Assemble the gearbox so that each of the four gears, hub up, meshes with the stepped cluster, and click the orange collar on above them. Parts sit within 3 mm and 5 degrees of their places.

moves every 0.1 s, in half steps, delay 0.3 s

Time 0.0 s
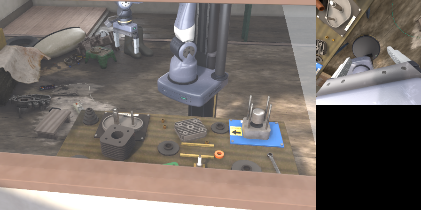C534 R457675620500600500422500562110e533596653

hold
B504498505
B514493519
B528488537
B540484551
B546481560
B546481561
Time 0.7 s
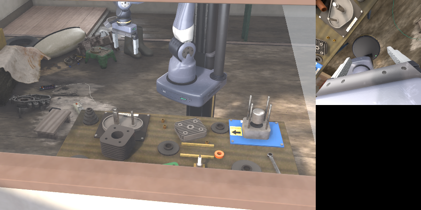C534 R455674616500600499419500559110e531596651

B542483556
B533486544
B520491527
hold
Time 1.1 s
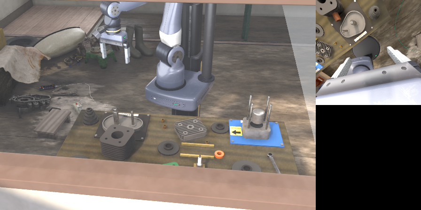C534 R447675594500600500411500546110e516596640

hold
hold
hold
hold
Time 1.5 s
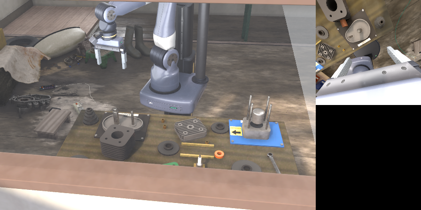C534 R444675580500600500407500537110e508596633

hold
hold
R488516496500500500460
R475534492500500500460
R461552490500500500460
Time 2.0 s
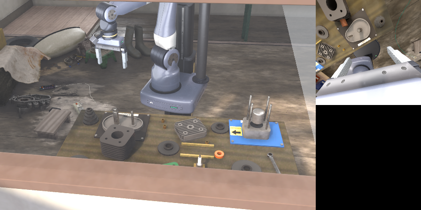C534 R444675581500600500407500538110e508596633

R451564486500500500460
R446574486500500500461
R444576483
R444576483
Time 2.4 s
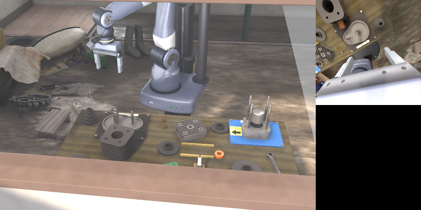C534 R439681579500600500407500538090e503596629

R444574483
R444574485
R446574486
R455566487
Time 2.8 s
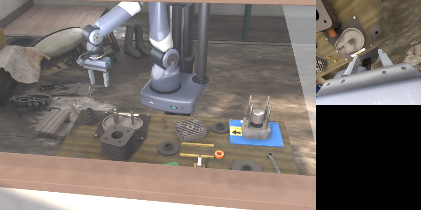C534 R427698576500600500407501538054e488598618

R467552489
R481530495
R492514499
hold
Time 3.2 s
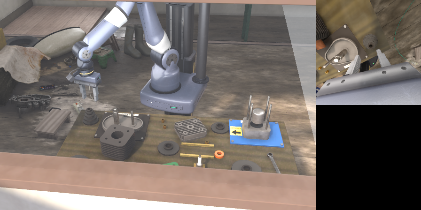C534 R416714573501600500407501538051e473603609

R500500500
R500500500
hold
hold
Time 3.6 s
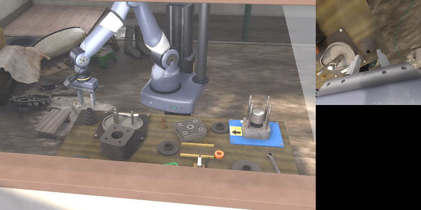C534 R413719572500600500407500538051e469605607

hold
hold
R502498502
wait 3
R502520502
R502540502502500500500
R500548502
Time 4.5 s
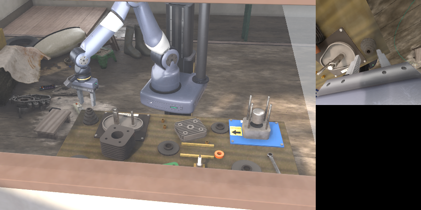C534 R413719572500600500407500538051e469605607

R498544502
R500534502
R502520500
R502508500
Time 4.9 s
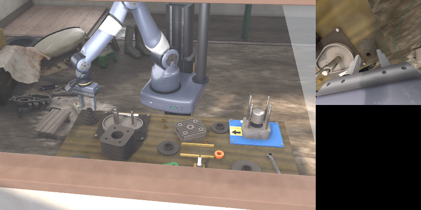C534 R413726572500600501407500538051e465608604

hold
hold
hold
R500500500500500500460
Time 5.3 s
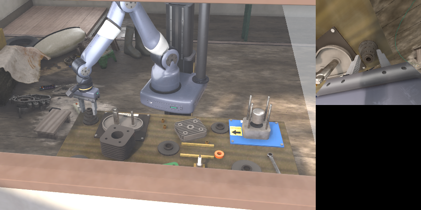C534 R413731572500600501407500538051e462610602

R500500500500500500460
R500498502500500500460
R500498502500500500460
hold
hold
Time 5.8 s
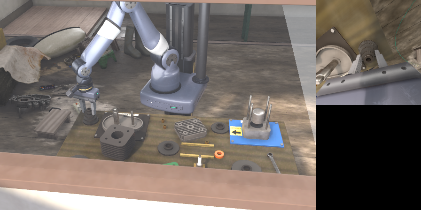C534 R413731572500600501407500538037e462610602

R502488500
R502468500
R500440500
R500412500
R508400499
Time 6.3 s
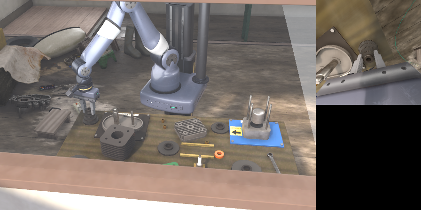C534 R413731572500600501407500538034e462609603

R521400495
R540414490
R563430485
R582452480
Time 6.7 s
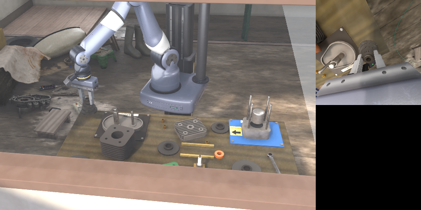C534 R414714572500600501407500538034e471604608

R590474477
R595490476
R597498476
R597500476
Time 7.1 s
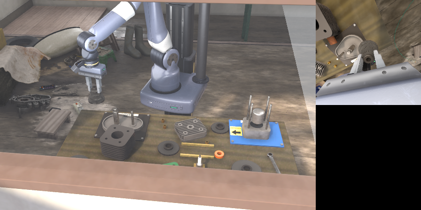C534 R426699569500600501407500538034e485599614

R597502476
R586510479
R569520484
R546520489
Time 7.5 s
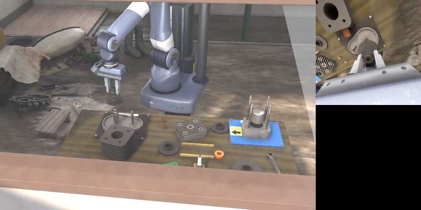C534 R445698564500600501407499538034e495597619

R521512495
R504506499
hold
hold
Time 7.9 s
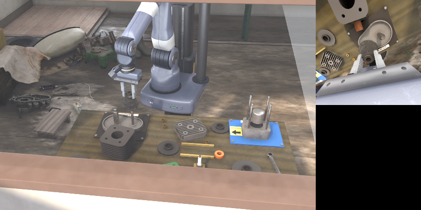C534 R463702559500600501407500538034e498596620

hold
R500512498
R501526496498500500500
R501530496
R500528500
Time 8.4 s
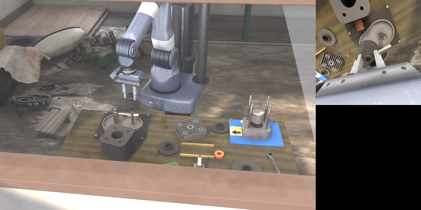C534 R464703559500600501407500538034e498596620

R500540500
R500554500
R500560502
R500558502
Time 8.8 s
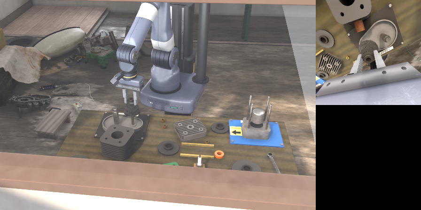C534 R464710558500600500407500538034e496597615

R502542502
R502526502
R502510502
hold
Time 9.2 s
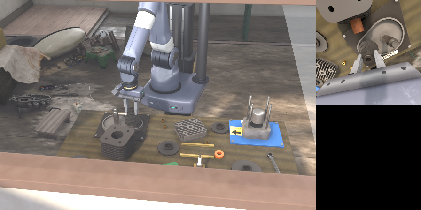C534 R464724558500600500407500538034e490600606

hold
R500506502500500500520
hold
hold
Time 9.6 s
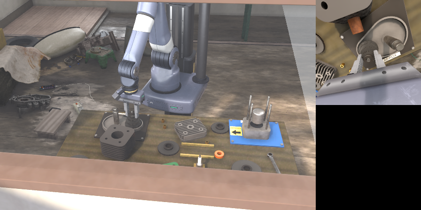C534 R464727558500600500407500538034e489600603

hold
hold
hold
R500488500
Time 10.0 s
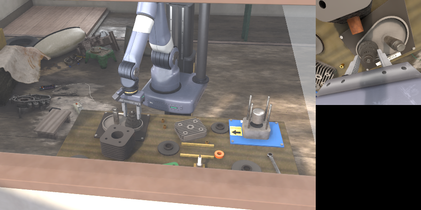C534 R464728558500600500407500538054e489601603

R502466500
R512446500
R530430501
R557440499
R582468496
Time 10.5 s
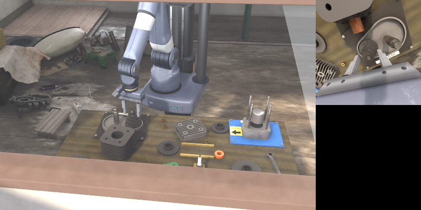C534 R464723558500600500407500538054e490600605

R596494496
R600508495
R600512495
R600514495
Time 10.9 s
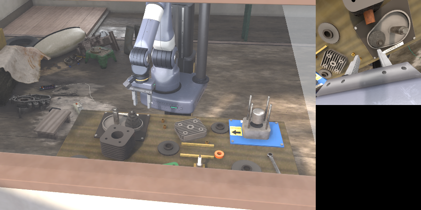C534 R476713557500600500407500538054e498597616

R600514497
R602514495
R600512495
R600512495
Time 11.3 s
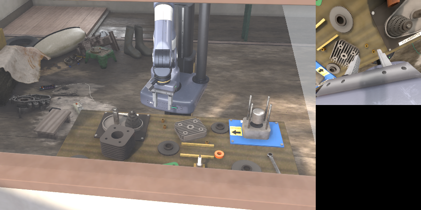C534 R501715556499600500407499538054e502597617

R600514495
R602514493
R602514493
R602514493
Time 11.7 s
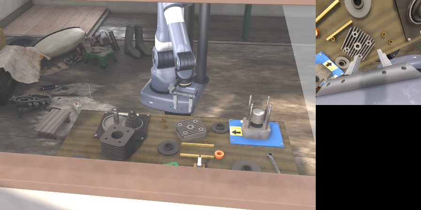C534 R523718555499600500407499538054e507597613

R600520495
R596530495
R580540494
R555550496
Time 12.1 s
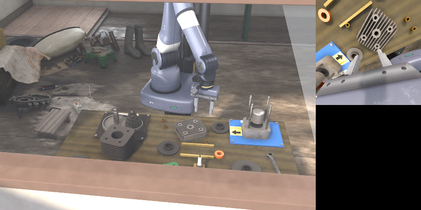C534 R546721553499600500407499538054e515600605

R533544499
R512526500
R502510500
R498504500
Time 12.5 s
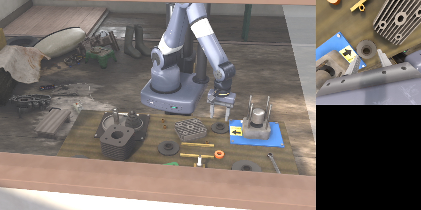C534 R561730553499600500407499538054e527605597

hold
hold
hold
hold
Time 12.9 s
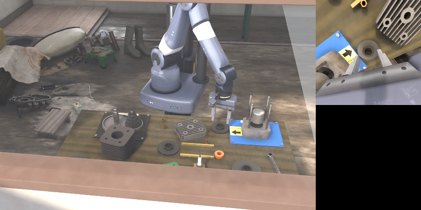C534 R562733552500600500407500538054e530607594

hold
R496500501
hold
R498498502
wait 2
R500514500
R500528500
R500532500
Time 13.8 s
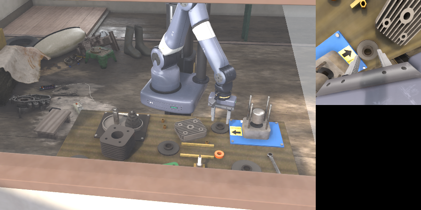C534 R562733552500600500407500538054e529607594

R498530500
R498522500
R498512502
R500504502
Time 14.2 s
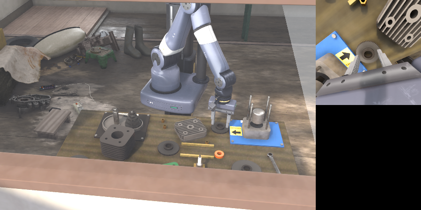C534 R562738552500600500407500538054e532609591

hold
hold
hold
R498500500500500500460
R498500500500500500460
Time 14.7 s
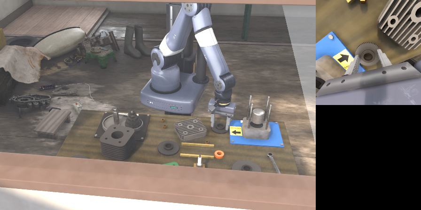C534 R562741552500600500407500538054e534611589

R498500502500500500460
R498500502500500500460
R498500502500500500490
R498500502500500500490
R498488500500500500490
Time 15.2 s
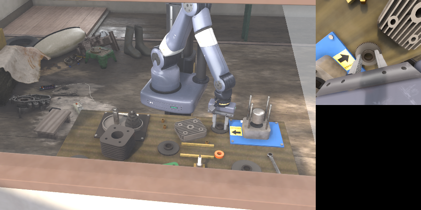C534 R562741552500600500407500538039e534611589

R498466500
R496438501
R485414504
R463414502
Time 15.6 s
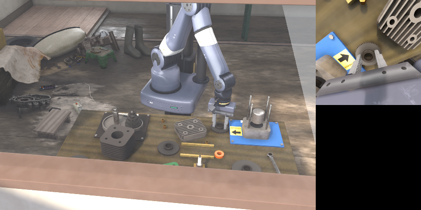C534 R562739552500600500407500538039e533610590

R437430504
R414454507
R401474509
R396486508
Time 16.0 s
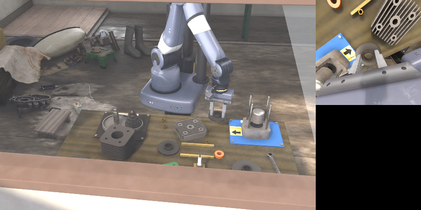C534 R556723552501600500407501538039e524603600

R396490508
R396490508
R396490508
R396490508
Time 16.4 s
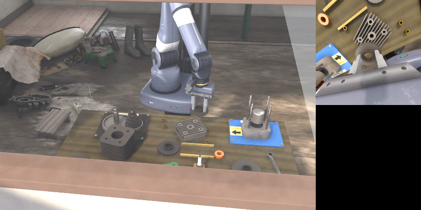C534 R535717554501600500407501538039e512599609

R396488508
R396488506
R394490506
R394490506
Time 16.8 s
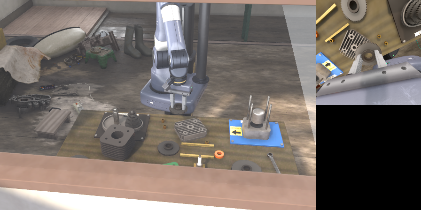C534 R512715556501600500407501538039e505597616

R396488506
R396488506
R394490506
R394490506
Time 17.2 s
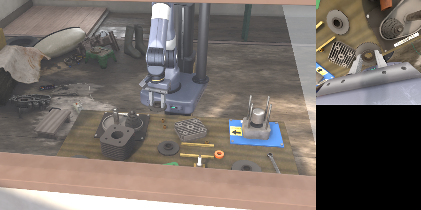C534 R490713557501600500407501538039e501596619

R394490508
R396492506
R398498505
R415508503
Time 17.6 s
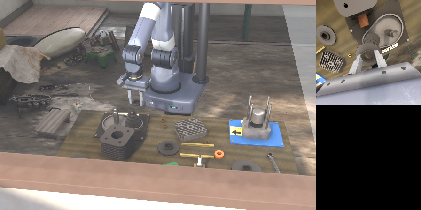C534 R467711559501600500407501538039e497597617

R443518503
R469518501
R488510500
hold
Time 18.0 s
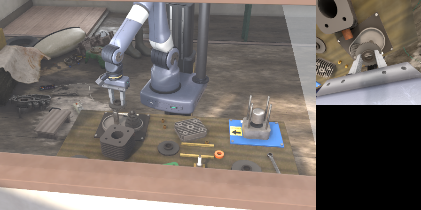C534 R447712561501600500407501538039e490598612

hold
hold
hold
R502498500
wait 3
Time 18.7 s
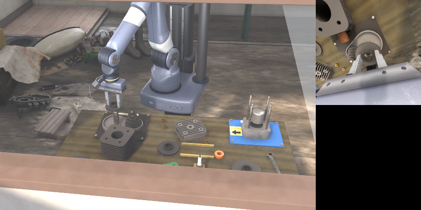C534 R445714561500600500407500538039e487599610

R502514500
R502530500
R500532500
R500530502
R500540502
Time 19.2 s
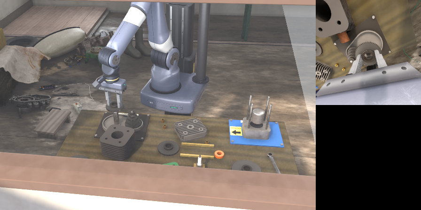C534 R445714561500600500407500538039e486600609

R500554498
R502562498
R500558500
R500544500
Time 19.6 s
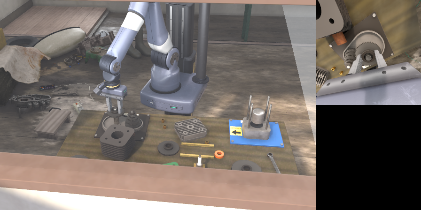C534 R445723561499600500407499538039e483602604

R500528500
R500512500
hold
hold
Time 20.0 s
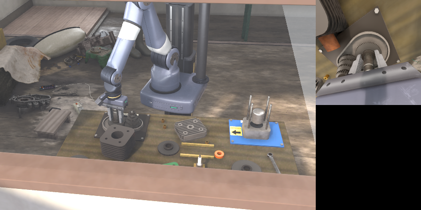C534 R445735561500600500407500538039e476606596

R500508500500500500515
hold
hold
R504508499
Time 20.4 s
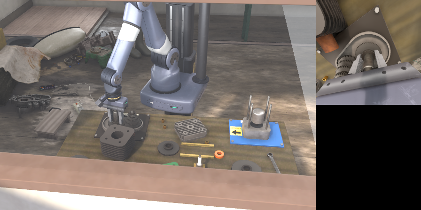C534 R445737561500600500407500538039e475607596

R502496500
R502476500
R502444500
R500416502
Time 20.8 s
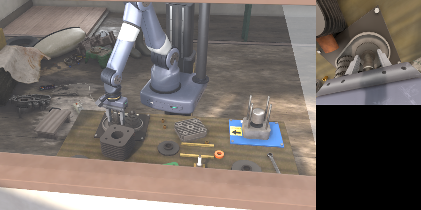C534 R445737561500600500407500538054e475607596

R504404499
R511402494
R531426481
R556464462
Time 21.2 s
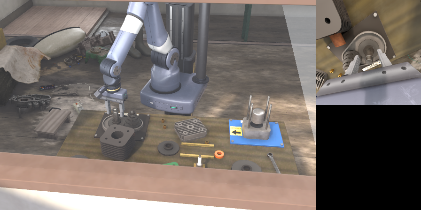C534 R445723560500600500407500538054e481602603

R575496449
R579514445
R581522444500500500500
R581522444
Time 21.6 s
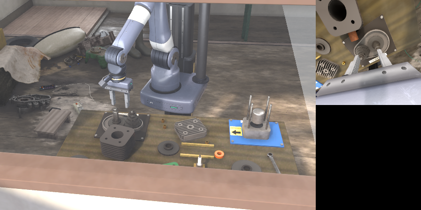C534 R454710554500600500407500538054e490599610

R581522444
R581522444
R581522444
R581524444
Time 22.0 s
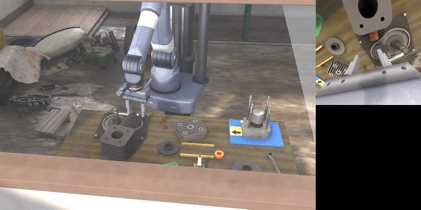C534 R472714542499600500407499538054e493600603

R579530445
R577538447
R563546457
R541552472
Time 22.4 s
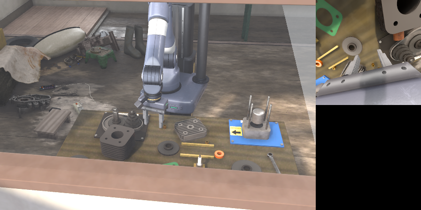C534 R490720529499600500407499538054e498603593

R521544485
R509526495
R502510500
hold
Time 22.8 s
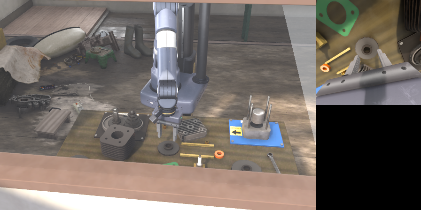C534 R502729521499600501407499538054e503609581

R498500502
hold
hold
hold
hold
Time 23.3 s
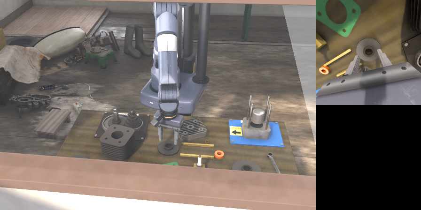C534 R503733520500600500407500538054e503611578

hold
R497498504
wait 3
R500512502
R497528504
R497534504
R498530502
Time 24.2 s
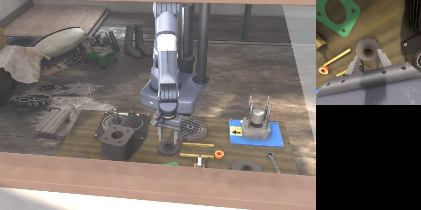C534 R503733520500600500407500538054e503611578

R500522502
R500512502
hold
hold
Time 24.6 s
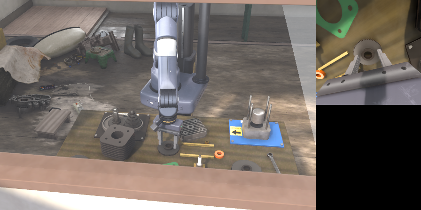C534 R502739520500600500407500538054e503614574

hold
R498500502500500500460
R498502502500500500460
R500502502500500500460
R500498502500500500460
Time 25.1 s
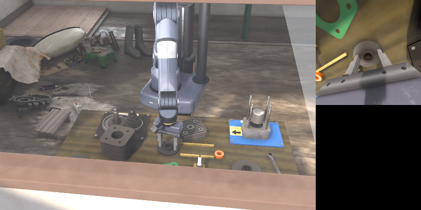C534 R503741521500600500407500538054e503615573

R500478502500500500490
R497452504500500500490
R491424507500500500490
R479406515
